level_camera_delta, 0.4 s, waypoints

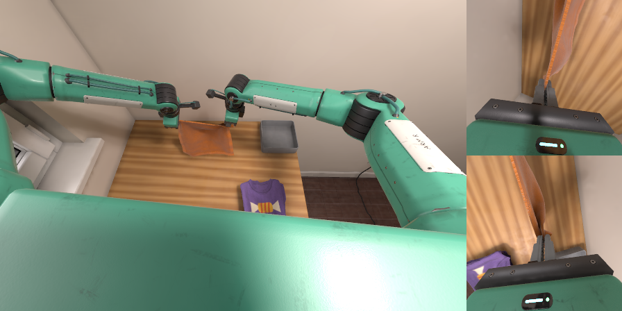R -18 609 509, -17 98 14, 10 -12 99, 4. L -240 598 507, -14 93 34, -3 33 -94, 3. Base. Head 6 60. Camera 855, 0 87 50, 100 0 0

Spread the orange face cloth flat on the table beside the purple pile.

R497518476500504499496 L499517474502501500501 B500500500
